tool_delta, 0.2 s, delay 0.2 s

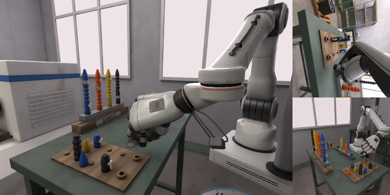R -9 225 439, -14 75 64, -99 -8 -11, 10, tips 22 44 176, 22 87 179, 9 64 89, -14 61 80, -31 59 73. Base. Camera 1108, 0 20 98, 100 -1 0

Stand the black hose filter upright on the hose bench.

R495496513498483486490t501515496i502487496m500500500r500500500l501500500 B500500500
